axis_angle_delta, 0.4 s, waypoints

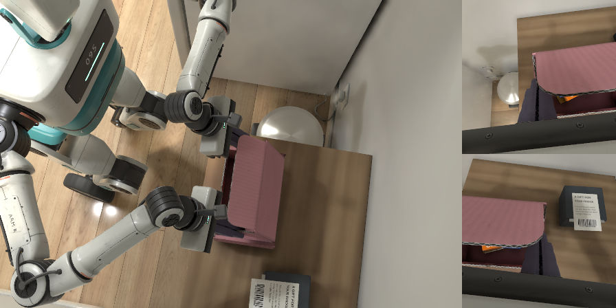R 581 -235 151, 54 10 -83, 15 -99 -2, 2. L 545 -33 153, 56 12 -82, 22 -98 1, 2. Base. Camera 600 -348 1262, -8 24 -97, 94 35 1

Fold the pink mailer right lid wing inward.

right position: -1.3 -0.4 -2.4; rotation: 0.14 -0.99 0.02 13.9; gripper: 0.0
left position: -1.5 -0.3 -2.5; rotation: 0.18 -0.98 -0.04 14.0; gripper: 0.0
base: 0.0 0.0 0.0
